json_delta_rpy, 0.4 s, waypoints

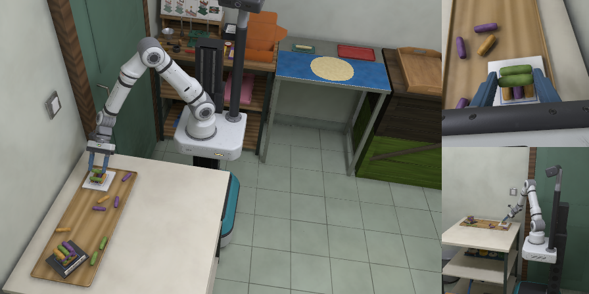R 455 -388 906, 72 -2 -69, -4 -100 -1, 52. Base. Camera 1472 268 2180, -70 -8 -71, -16 99 5

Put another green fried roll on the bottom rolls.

{"arm": {"position": {"x": 1.7, "y": -0.4, "z": -6.5}, "rotation": {"roll": -0.2, "pitch": 0.2, "yaw": -0.1}, "grip": 0.47}, "base": {"forward": -0.2, "left": 0.0, "turn_left": 0.0}}
